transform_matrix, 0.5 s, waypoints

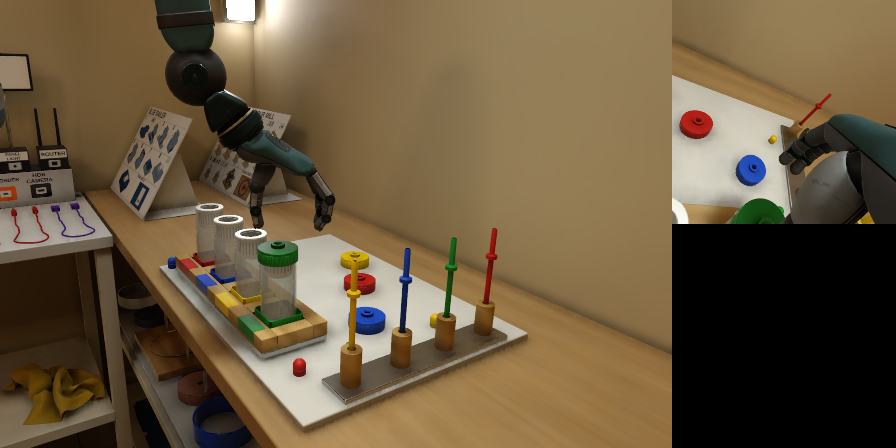R 486 -146 195, 6 8 -100, 88 -48 2, 73, tips 15 3 124, 21 91 125, 4 91 125. Base. Camera 137 -797 418, 53 80 -30, 84 -55 2
matrix: 0.476 0.877 0.060 0.486 0.874 -0.479 0.077 -0.146 0.096 0.016 -0.995 0.195; gripper: 0.073; thumb: 0.015 0.003 0.124; index: 0.021 0.091 0.125; middle: 0.004 0.091 0.125
base: 0.000 0.000 0.000

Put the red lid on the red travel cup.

matrix: -0.038 0.998 0.042 0.626 0.982 0.045 -0.181 -0.098 -0.183 0.035 -0.982 0.144; thumb: 0.014 0.002 0.125; index: 0.022 0.091 0.126
